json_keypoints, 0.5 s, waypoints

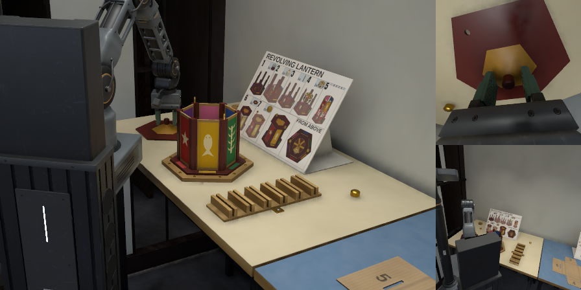R 495 -95 837, 0 0 -100, -13 99 0, 44. Base. Camera -1200 -533 1449, 92 14 -37, 16 -99 2
{"arm": {"points": [494.9, -95.1, 957.2, 499.1, -127.2, 837.3, 490.7, -63.6, 837.1]}, "base": [0.0, 0.0, 0.000]}

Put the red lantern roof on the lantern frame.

{"arm": {"points": [494.8, -95.1, 957.4, 496.2, -105.4, 837.4, 493.6, -85.5, 837.3]}, "base": [-0.1, 0.0, 0.000]}
